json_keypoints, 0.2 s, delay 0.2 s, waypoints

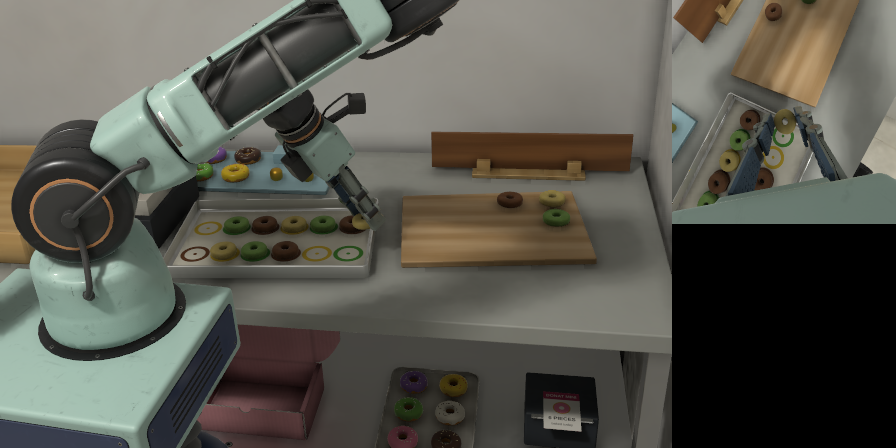R 488 -149 82, 36 -33 -87, -68 -73 -1, 37. Camera -559 -437 664, 83 27 -49, 26 -96 -8
{"arm": {"points": [443.9, -110.2, 186.3, 507.1, -128.4, 81.9, 468.1, -170.5, 81.5]}}

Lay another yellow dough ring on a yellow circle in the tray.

{"arm": {"points": [430.1, -37.5, 166.4, 495.1, -57.2, 63.5, 456.9, -98.9, 62.9]}}
